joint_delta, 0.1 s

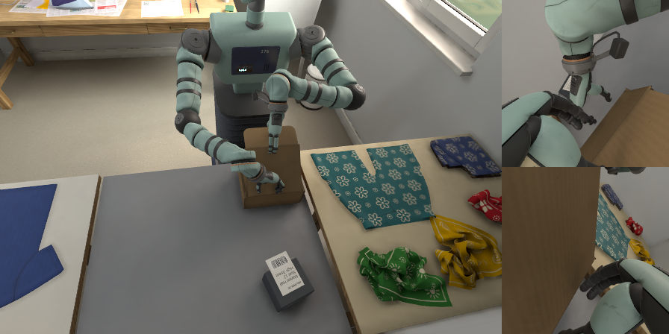R joints 67 23 -36 66 103 -91 -25, 582 -22 902, 9 0 -100, 2 100 0, 51, tips 13 8 104, 18 71 105, 4 71 105. L joints 82 34 -57 117 93 -125 123, 456 1 1011, 0 0 -100, -99 16 0, 61, tips 13 -3 104, 17 -78 105, 4 -76 105. Torso joints 236. Base. Camera 1049 -219 1704, -58 15 -80, 17 98 6

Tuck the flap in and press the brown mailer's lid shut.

Rt500500500m500500500 L500500500500500500500519t500530489i500472488m500473491
